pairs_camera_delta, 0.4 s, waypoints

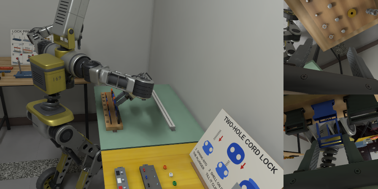R -143 42 1400, -78 62 12, 22 45 -86, 46. L -504 -345 1855, -7 89 45, 52 -35 78, 70. Base. Camera 790, 7 -89 -45

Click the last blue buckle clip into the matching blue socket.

R: position x=-1 y=+8 z=+4 grip=-10 | L: position x=-1 y=+0 z=+0 rotation rx=+0.0 ry=+0.1 rz=+0.2 | base forward=+0 left=+0 turn_left=+0.0
